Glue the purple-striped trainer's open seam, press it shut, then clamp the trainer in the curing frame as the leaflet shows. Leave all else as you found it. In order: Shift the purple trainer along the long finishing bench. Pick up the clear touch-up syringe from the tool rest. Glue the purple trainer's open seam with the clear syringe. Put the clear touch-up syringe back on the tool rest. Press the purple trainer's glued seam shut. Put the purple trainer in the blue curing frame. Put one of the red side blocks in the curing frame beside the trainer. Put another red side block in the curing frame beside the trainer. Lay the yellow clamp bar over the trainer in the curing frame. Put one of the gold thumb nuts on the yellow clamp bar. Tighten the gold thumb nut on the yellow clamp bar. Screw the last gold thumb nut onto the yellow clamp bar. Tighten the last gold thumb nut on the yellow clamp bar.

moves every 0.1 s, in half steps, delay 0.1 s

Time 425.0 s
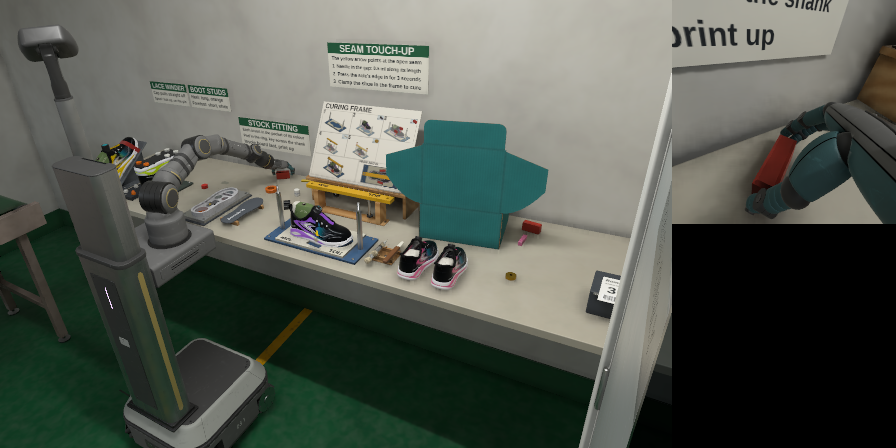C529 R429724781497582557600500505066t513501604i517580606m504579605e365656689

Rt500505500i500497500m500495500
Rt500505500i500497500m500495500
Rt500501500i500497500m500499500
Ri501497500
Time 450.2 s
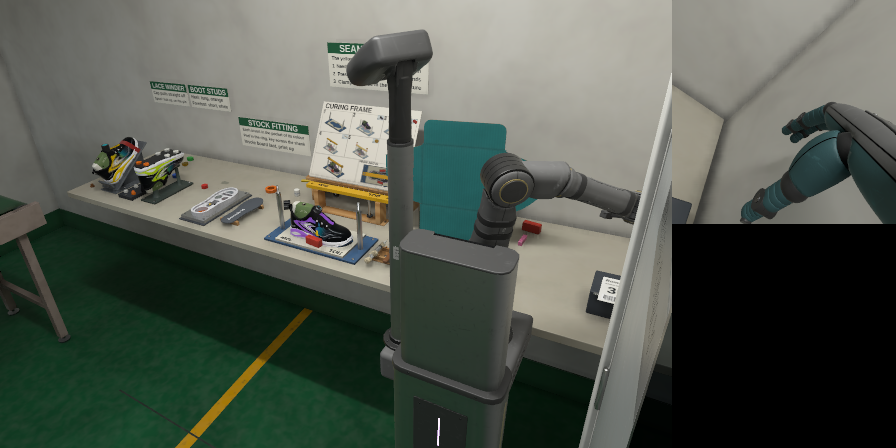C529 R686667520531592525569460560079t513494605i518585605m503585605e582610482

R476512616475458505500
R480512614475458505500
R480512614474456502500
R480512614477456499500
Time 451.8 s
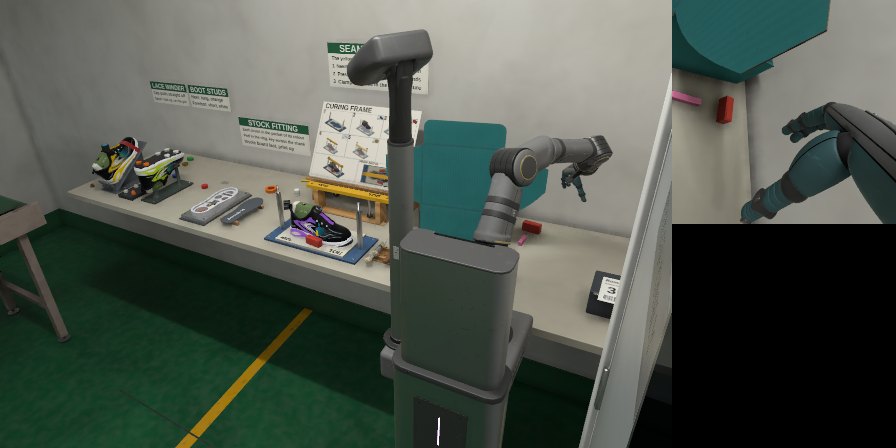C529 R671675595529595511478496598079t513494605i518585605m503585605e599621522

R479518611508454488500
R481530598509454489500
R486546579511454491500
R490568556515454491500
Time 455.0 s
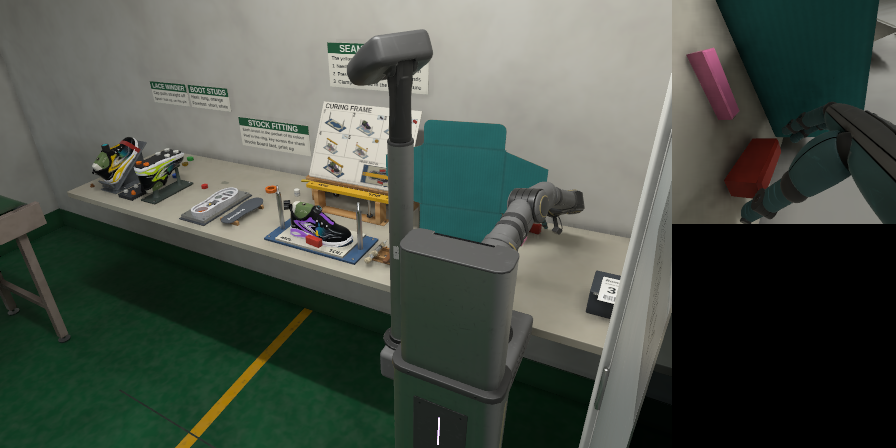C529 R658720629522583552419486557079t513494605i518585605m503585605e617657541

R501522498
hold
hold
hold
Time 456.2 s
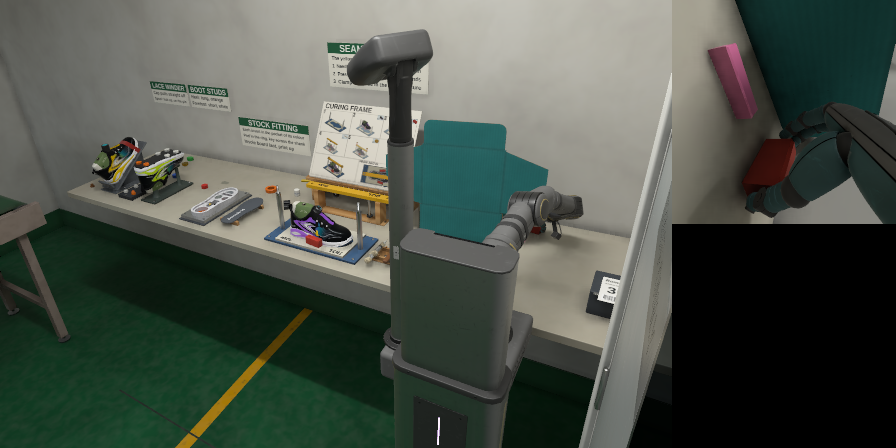C529 R658725629522582552419486557062t513501605i517577606m504575606e618660541

Rt500501500i500496500m500499500
Rt500499500i500496500m500501500
Rt500506500m500498499
Rt501522499i500489500m500492499
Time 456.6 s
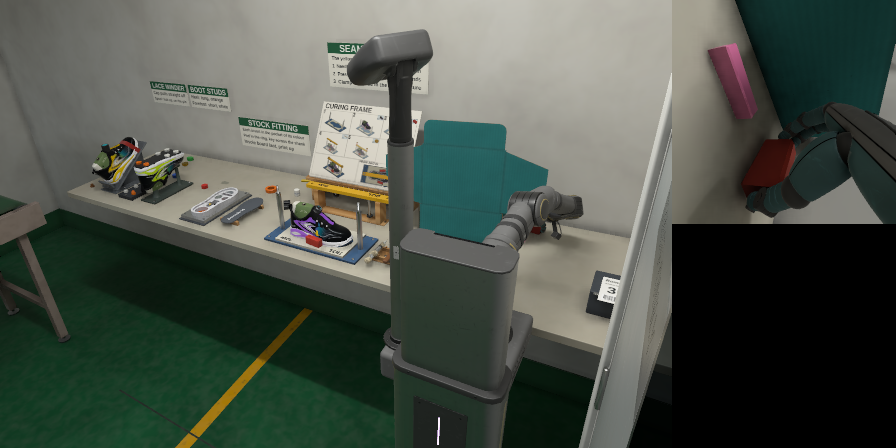C529 R658725629522583552419486557059t513501605i517573605m504574606e618660541

Rt502536495i500480498m500488498
Rt502538493i500477497m500487498
R500496500t503538492i499476496m500485498
R501486498
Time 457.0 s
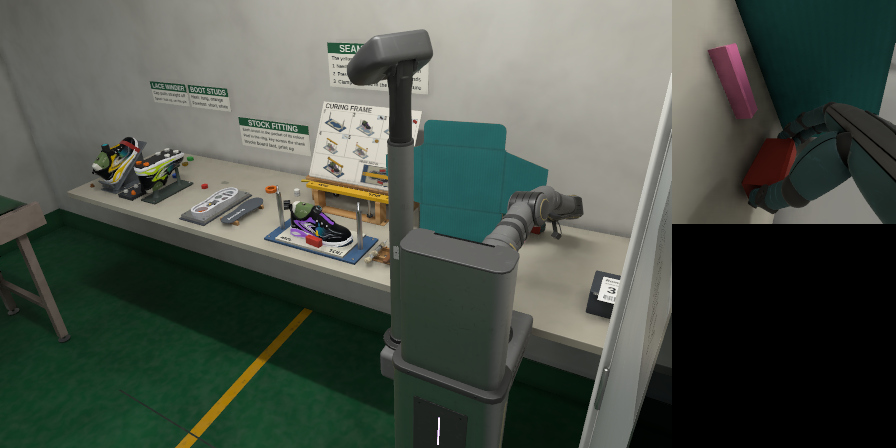C529 R658725629522583552419486557055t513505605i518572606m503573605e618660541

R505474496m500485497
R516462487
R528454475
R544454459
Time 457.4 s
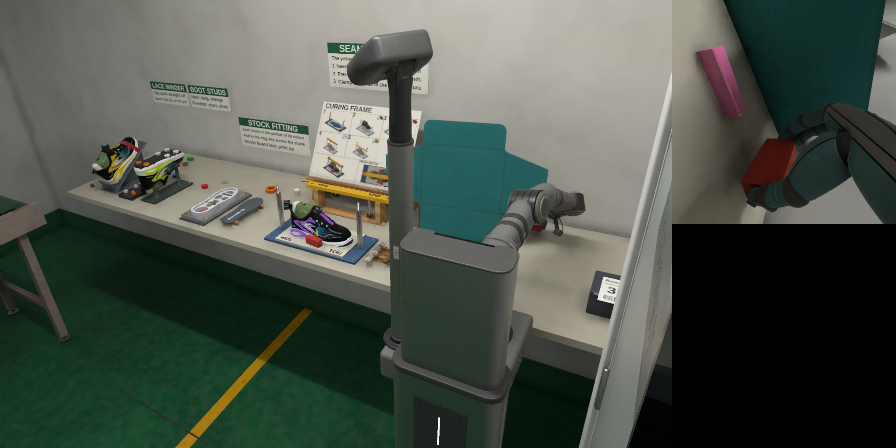C529 R659721628522582552419486557054t514505605i517572605m503572605e618658541

R555452445
R560450432
R556446422
R546444420t501538491i500476496
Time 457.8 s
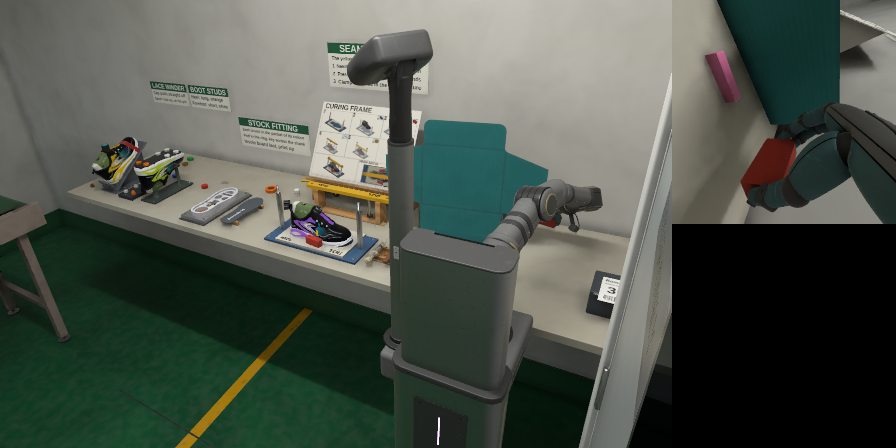C529 R667713619522582552419486557054t514505605i517572605m503572605e620654537

R536444423
R527452434
R521460447
R513476466
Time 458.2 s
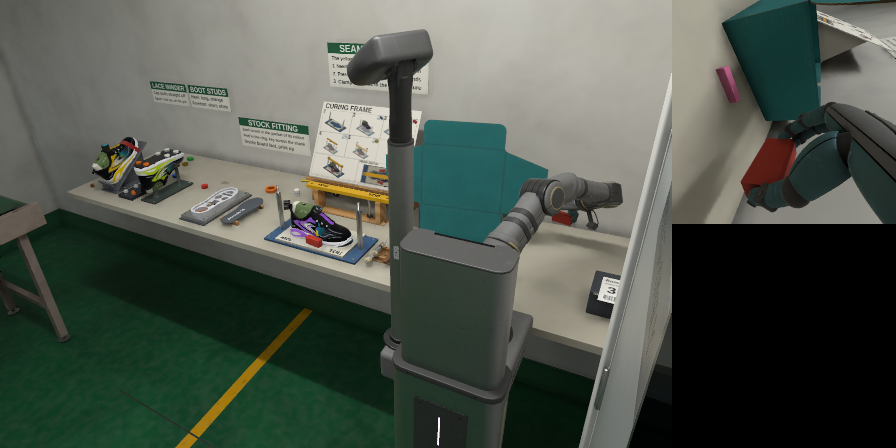C529 R673705607522582552419485557054t514505605i517572605m503572605e622647531

hold
R502496494
hold
Rt500537491
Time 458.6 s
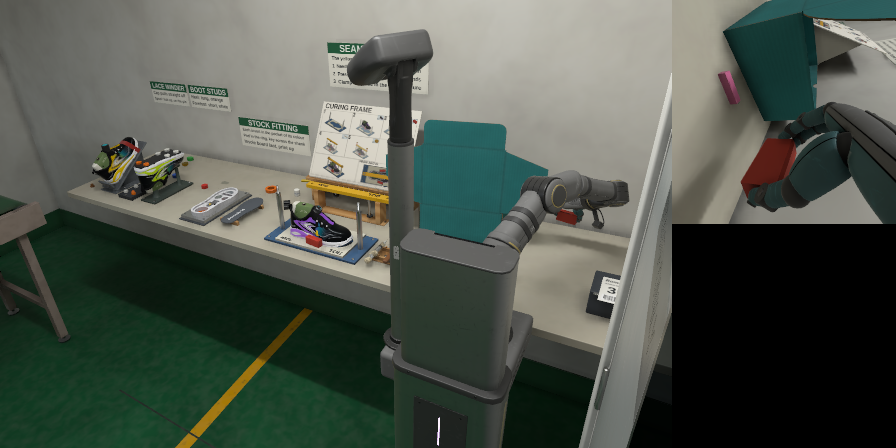C529 R674702604522582552419485557054t514505605i517572605m503572605e622644530

hold
R508492506501508498500
R523480515505522496500
R539464524508534491500
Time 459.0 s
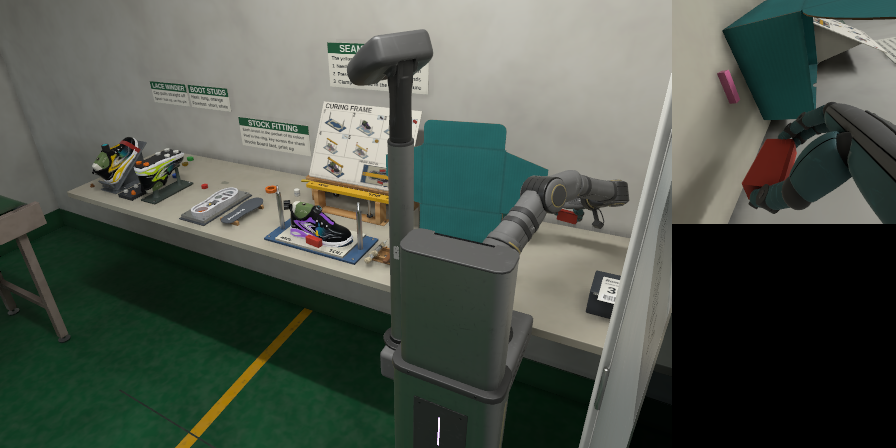C529 R675702604523582552420486559054t512505605i517572605m503572605e622644530

R549454528512544489500
R551450524512546489500
R549450516511548491500e481466490
R548450510511546491500
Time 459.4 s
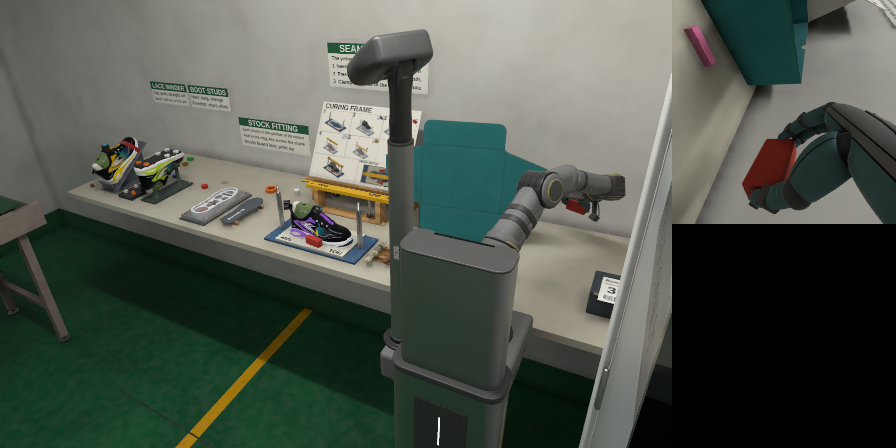C529 R683695608540578549435486575054t512505605i517572605m503572605e619640529

R547450505512546493500
R548448500512546493500
R547448495513548494500
R545448489513548494500
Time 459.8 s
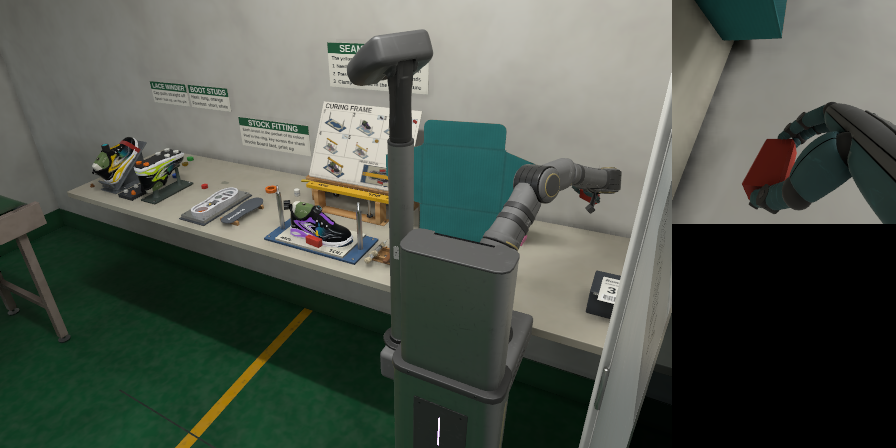C529 R692687609555573541456483588054t512505605i517572605m503572605e616636528

R542450484512548496500
R539452480511546498500
R535456475510546499500t503538492
R528464475510538499500
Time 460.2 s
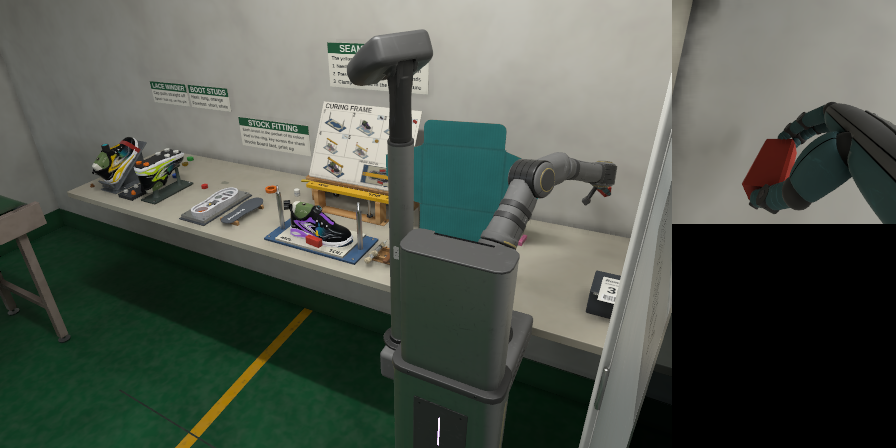C529 R699679606566569530481477595054t512505605i517572605m503572605e612631526

R517476482
R508490491503512499500
hold
hold
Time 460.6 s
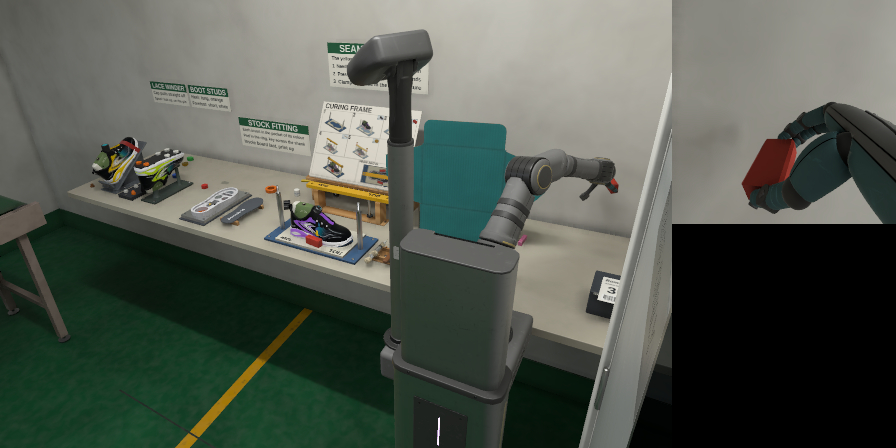C529 R702675603569568523494473596054t512505605i517572605m503572605e609629525

hold
R500474486504514498500
R501450469507528497500
R495432453509540497500
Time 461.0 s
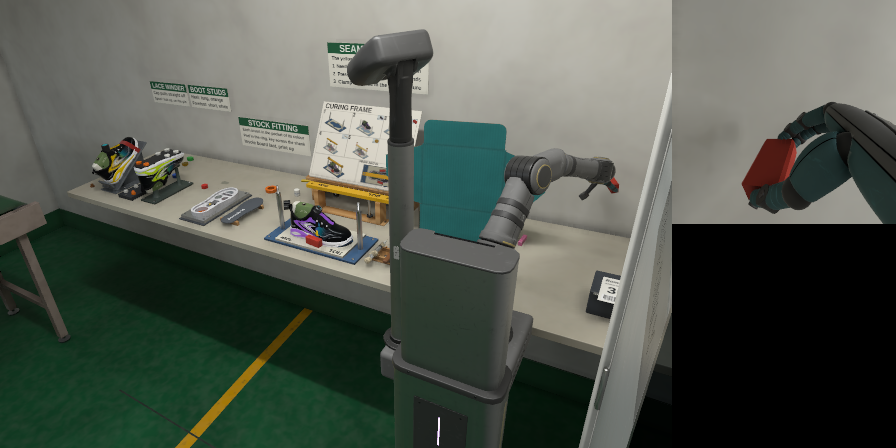C529 R702673602571568521498473596054t512505605i517572605m503572605e609628525

R491432444511544498500
R484438437510546499500
R481444430509546501500e457458450
R473450425507548504500
